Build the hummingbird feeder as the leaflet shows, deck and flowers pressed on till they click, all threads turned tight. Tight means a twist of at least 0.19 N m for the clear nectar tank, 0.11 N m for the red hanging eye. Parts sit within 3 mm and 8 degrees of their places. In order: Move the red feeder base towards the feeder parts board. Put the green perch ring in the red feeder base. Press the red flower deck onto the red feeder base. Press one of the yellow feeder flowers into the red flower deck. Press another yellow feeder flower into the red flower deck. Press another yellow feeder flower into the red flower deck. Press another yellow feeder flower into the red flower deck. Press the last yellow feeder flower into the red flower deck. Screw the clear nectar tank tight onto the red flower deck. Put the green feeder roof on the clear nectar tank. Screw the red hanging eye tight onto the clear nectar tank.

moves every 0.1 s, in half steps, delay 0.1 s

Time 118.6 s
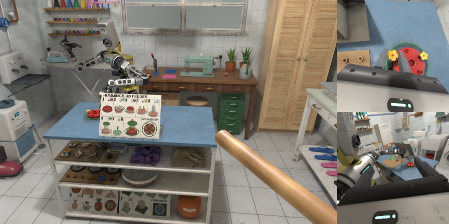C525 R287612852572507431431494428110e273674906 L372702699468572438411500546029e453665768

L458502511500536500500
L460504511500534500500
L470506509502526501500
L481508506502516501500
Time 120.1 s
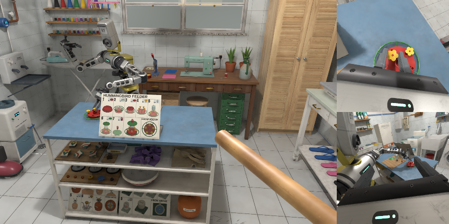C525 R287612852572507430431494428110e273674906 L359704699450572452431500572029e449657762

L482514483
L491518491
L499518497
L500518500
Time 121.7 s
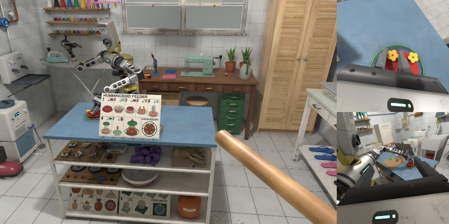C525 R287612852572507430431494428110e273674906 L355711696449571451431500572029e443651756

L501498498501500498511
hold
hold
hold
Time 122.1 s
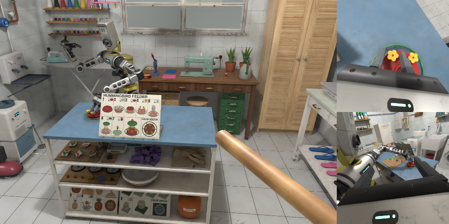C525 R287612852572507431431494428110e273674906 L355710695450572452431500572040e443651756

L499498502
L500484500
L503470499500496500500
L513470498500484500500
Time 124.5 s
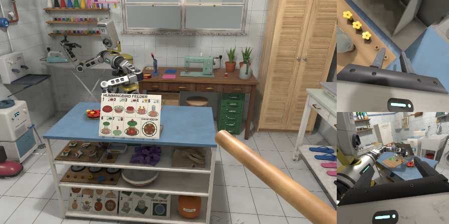C525 R287612852572507430431494428110e273674906 L398703690535573441414499449040e442652756

L541504499501464498500
L539504498500464500500
L538504500500464500500
L538506500502464501500
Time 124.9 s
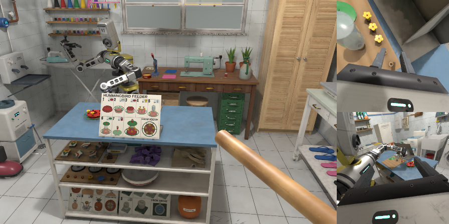C525 R287612852572507430431494428110e273674906 L407704690550573453432499427040e439646753

L540508501502464501500e484476492
L538510502500464500500e481484490
L538510502500464500500e476484490
L536510501500466500500
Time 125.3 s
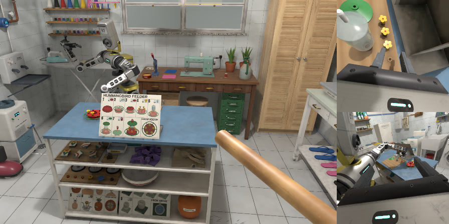C525 R287612852572507430431494428110e273673906 L416706690561573469455500411040e434640751

L533510502500466500500
L524510502500474500500
L513506500500482500500
L509504500
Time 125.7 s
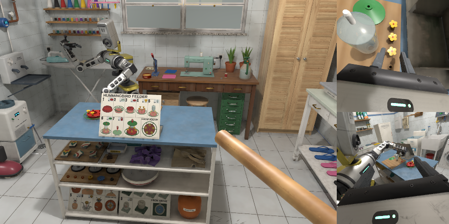C525 R287612852572507430431494428110e273674906 L422708691566573483476499403040e429637749

L504502500500496500500
hold
hold
hold
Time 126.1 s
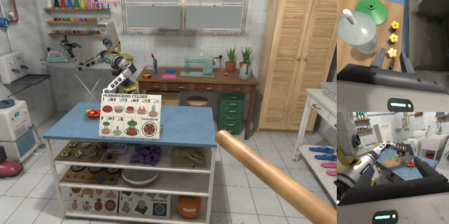C525 R287612852572507430431494428110e273674906 L423708691567573485479500402040e428637749

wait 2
L511512497502500501500
L519522494
L518528496
L509528496e480494494
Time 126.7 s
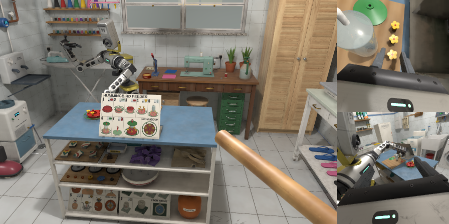C525 R287612852572507431431494428110e273674906 L425712690566573486479500402040e428637749

L504524497
L501516498
L502508501
hold
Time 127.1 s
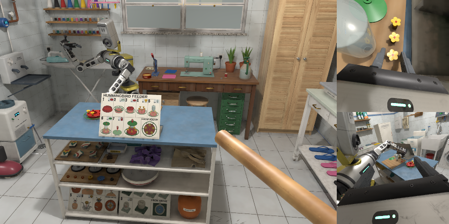C525 R287612852572507430431494428110e274673906 L426716690567573486479500402040e424637747

L500500500
L500500500500500500460
hold
hold
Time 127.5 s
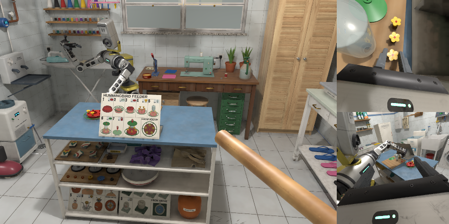C525 R287612852572507430431494428110e274673906 L426716690567573486479500402030e424637747

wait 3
L500482500
L498466499500502500500
L489464503500512500500
L480470508501524498500
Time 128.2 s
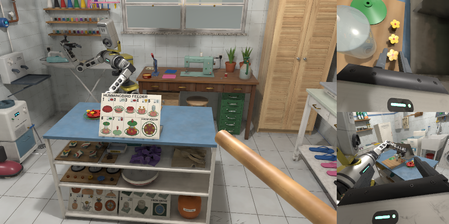C525 R287612852572507431431494428110e274673906 L426712690566574485478500402029e427636748

L468476513501532498500
L459482517500536500500
L454486518500538500500
L451488519500538500500
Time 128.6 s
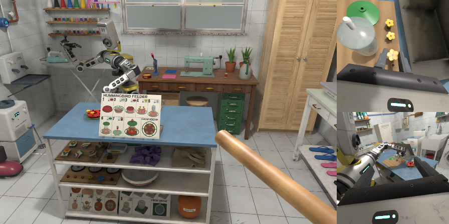C525 R287612852572507431431494428110e274673906 L419707692561573471457500410029e437643753

L453486520498538499500
L455488521498538499500
L453490520500538500500
L450492521501538498500
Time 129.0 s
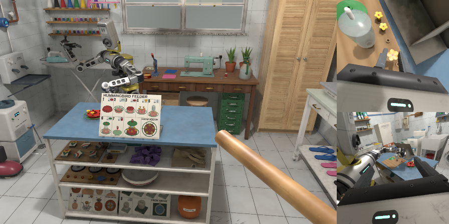C525 R287612852572507431431494428110e274673906 L409704697550573454432500426029e443656757

L450492521500538500500
L451492524500538500500
L451494524502538501500
L451496524500538500500
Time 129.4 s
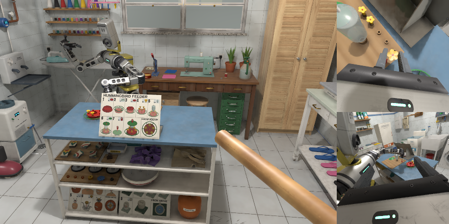C525 R287612852572507431431494428110e274673906 L398702701535573441414500449029e445659760

L450496526500538500500
L447496526500538500500
L449496527502538501500
L451498528502538501500
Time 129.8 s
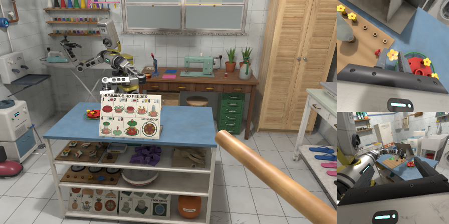C525 R287612852572507431431494428110e274673906 L386701707517573434403501476029e447661761

L449498527500538500500
L449500527500538500500e506494501
L450502530500540500500
L450502530500540500500
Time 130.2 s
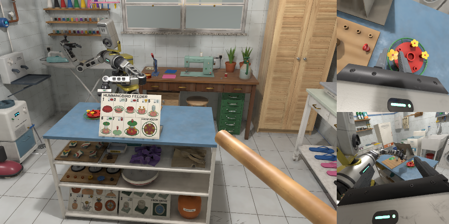C525 R287612852572507431431494428110e273674906 L375700713497573432400501505029e448661762

L450502530499538502500
L450506530501538503500
L452510531502538501500
L454512530500536500500
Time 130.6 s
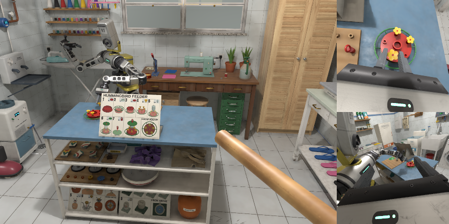C525 R287612852572507431431494428110e273673906 L364701719477573436406500535029e448661763

L464512524500528500500
L475508516500520500500
L488506510500512500500
L495502504
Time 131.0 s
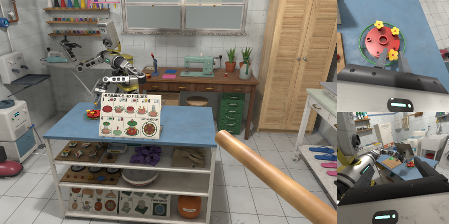C525 R287612852572507430431494428110e273674906 L356703725463573442416501554029e448660762

hold
L498500499
hold
hold
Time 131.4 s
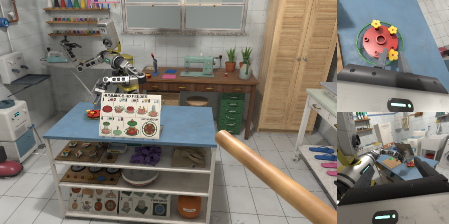C525 R287612852572507430431494428110e273674906 L355704725462573443417501556029e448660762

hold
L493500487
L485502476e484470480
L479508471e476458473
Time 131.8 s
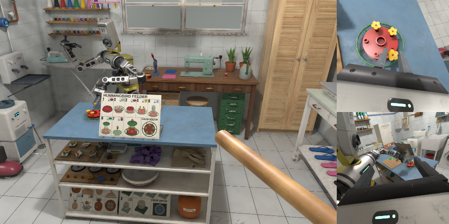C525 R287612852572507430431494428110e273674906 L354704723462573443417501556029e447659761

L479512471e473458474
L486514479e476464481
L494518490
L497520496
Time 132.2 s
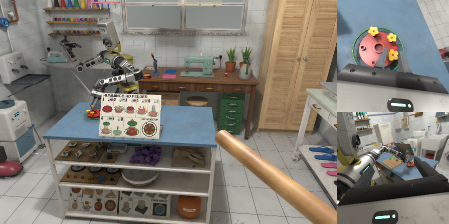C525 R287612852572507430431494428110e273674906 L350707718462573443417501556029e441650755

L500518500
L501518503
L503524504
L502518501
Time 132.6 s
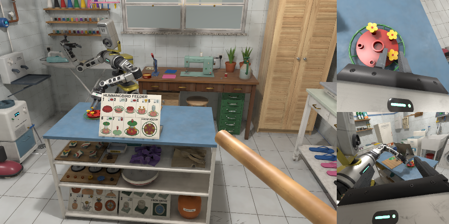C525 R287612852572507430431494428110e273674906 L350711718462573443417501556029e439646754

L504522505503500499500
L504526505
L505526503
hold
